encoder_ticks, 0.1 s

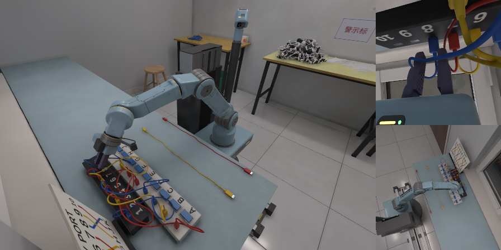R joints 87 37 -18 68 11 48 -34, -13 -705 75, 0 -59 -80, 100 0 -1, 19. Torso joints 176. Base. Camera 478 -782 555, -55 58 -60, 72 70 2
3042,2472,1845,2819,2172,2599,1660,19,176,0,0,2048

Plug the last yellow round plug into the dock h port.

3033,2434,1833,2828,2135,2650,1642,19,176,0,0,2048
